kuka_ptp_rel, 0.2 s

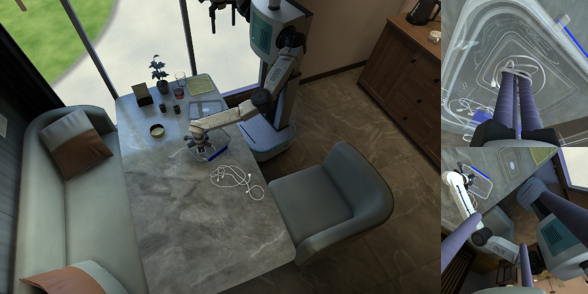R joints 146 17 80 88 99 124 -152, 427 37 1431, 0 0 -100, 0 -100 0, 116. L joints 70 29 87 54 -74 -82 -159, 730 255 783, 0 0 -100, -50 -87 0, 13. Torso joints 830. Camera 1035 1132 2218, -25 -49 -84, -86 51 -5

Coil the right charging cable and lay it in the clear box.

L: PTP_REL {A1 0.80, A2 0.55, A3 -0.82, A4 1.08, A5 0.47, A6 0.24, A7 5.64}
L: GRIP(11.1)
